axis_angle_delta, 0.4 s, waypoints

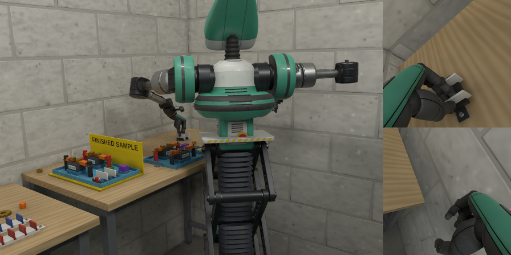R 436 -304 191, 0 0 -100, 100 -1 0, 24, tips 15 20 124, 15 74 126, 7 44 74, -10 40 66, -22 39 59. L 605 206 38, 1 0 -100, -75 66 -1, 0, tips 15 -39 124, 24 -53 126, 6 -53 125, -10 -40 59, -21 -40 54. Base. Camera -1471 266 502, 98 -6 -20, -7 -100 -3

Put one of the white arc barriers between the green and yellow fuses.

right position: 0.0 0.0 0.0; thumb: 0.0 0.0 0.0; index: 0.0 0.0 0.0; middle: 0.0 0.0 0.0; ring: 0.0 0.0 0.0; little: 0.1 0.0 -0.1
left position: -1.1 -0.3 2.2; rotation: 0.00 0.00 1.00 3.5; thumb: 0.2 -1.5 -0.6; index: -0.3 0.9 -0.3; middle: 0.0 0.7 -0.3; ring: 0.0 -0.1 -0.2; little: 0.0 -0.1 -0.2
base: 0.0 0.0 0.0
